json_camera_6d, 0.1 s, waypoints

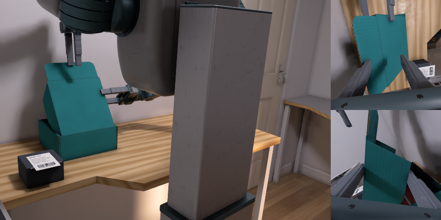R -291 -55 1393, -80 12 -59, -50 40 77, 96. L -368 -192 1289, 1 98 19, 62 14 -77, 68. Base. Camera 547, 6 -96 -27
{"right": {"position": [-0.291, -0.055, 1.393], "rotation": [-0.324, -0.909, 0.263, -0.502, 0.401, 0.766], "gripper": 0.096}, "left": {"position": [-0.368, -0.192, 1.289], "rotation": [0.781, -0.129, 0.611, 0.624, 0.143, -0.768], "gripper": 0.068}, "base": [0.000, 0.000, 0.000]}

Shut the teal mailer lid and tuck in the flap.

{"right": {"position": [-0.291, -0.055, 1.393], "rotation": [-0.320, -0.911, 0.262, -0.503, 0.397, 0.768], "gripper": 0.092}, "left": {"position": [-0.385, -0.163, 1.317], "rotation": [0.781, -0.129, 0.612, 0.625, 0.146, -0.767], "gripper": 0.068}, "base": [0.000, 0.000, 0.000]}
